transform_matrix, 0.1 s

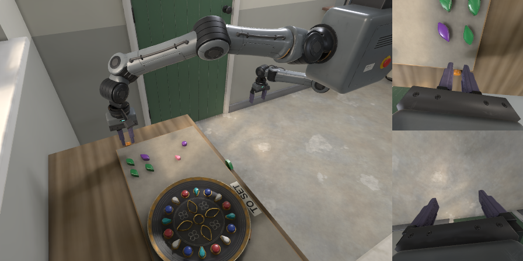R 528 -81 577, 0 0 -100, 0 100 0, 94. L 207 856 845, 0 0 -100, 9 100 0, 23. Base. Camera -474 922 1410, 68 -36 -64, -47 -88 -1
right matrix: -1.000 0.000 0.000 0.528 0.000 1.000 -0.002 -0.081 0.000 -0.002 -1.000 0.577; gripper: 0.094
left matrix: -0.996 0.091 0.003 0.207 0.091 0.996 0.000 0.856 -0.003 0.000 -1.000 0.845; gripper: 0.023
base: 0.000 0.000 0.000

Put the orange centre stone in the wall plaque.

right matrix: -1.000 0.000 0.000 0.528 0.000 1.000 0.000 -0.081 0.000 0.000 -1.000 0.577
left matrix: -1.000 0.021 0.003 0.237 0.021 1.000 0.000 0.856 -0.003 0.000 -1.000 0.837
